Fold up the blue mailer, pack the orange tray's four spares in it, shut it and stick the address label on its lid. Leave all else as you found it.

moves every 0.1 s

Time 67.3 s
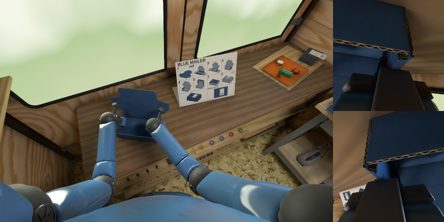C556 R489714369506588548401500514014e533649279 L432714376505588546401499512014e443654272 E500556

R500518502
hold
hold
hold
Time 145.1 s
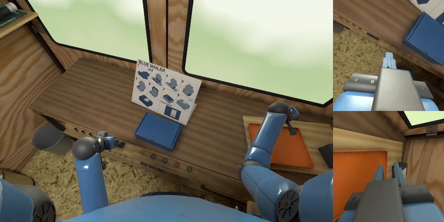C556 R668678357575564516563423514030e579647283 L434675327500587550600500500000e454654227 E500556

B515484500
B507492500
hold
hold
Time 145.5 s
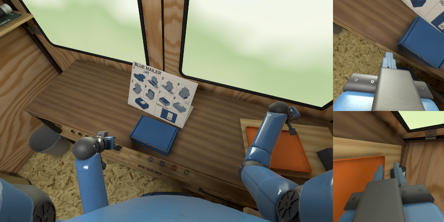C556 R667678357575564516563424514030e578647282 L434675327500587550600500500000e452654225 E500556

R498497498
hold
hold
hold
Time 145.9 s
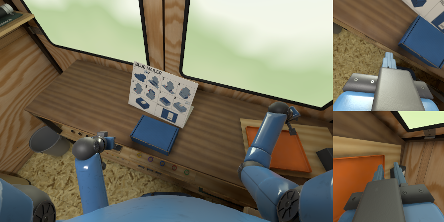C556 R668677358575564517563423514030e579647282 L434675327500586550600500500000e454654226 E500556

hold
hold
R517499482500502499500
R536501466500505499500
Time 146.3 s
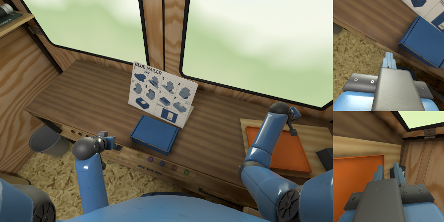C556 R671677355575564516562423513030e580647282 L435675327500586550600500500000e454654226 E500556

R544502460500506499500
R543501460501505499500
R541502458501505499500
R538502457500505498500
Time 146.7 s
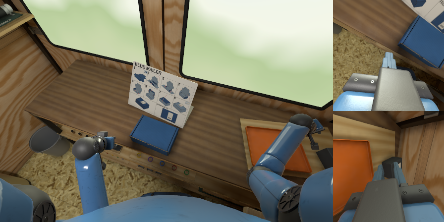C556 R689678337577563510562422507030e585647277 L434675327500586550600500500000e453654226 E500556

R533502454500505498500
R529504451500504499500
R526506449500504499500
R523507448500504499500
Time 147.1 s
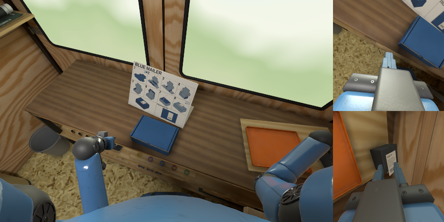C556 R704680316579561505561421503030e590647271 L434675327500586550600500500000e454654226 E500556

R520507451500504499500
R518506457500503499500
R515505464499502499500
R511503473499502500500
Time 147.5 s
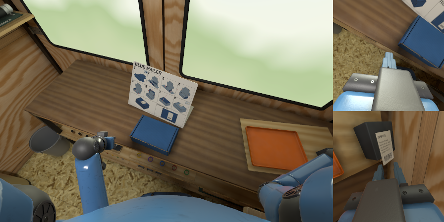C556 R712683297580560501560420501030e591648265 L434675327500586550600500500000e453654226 E500556

R506501485
hold
hold
hold
hold
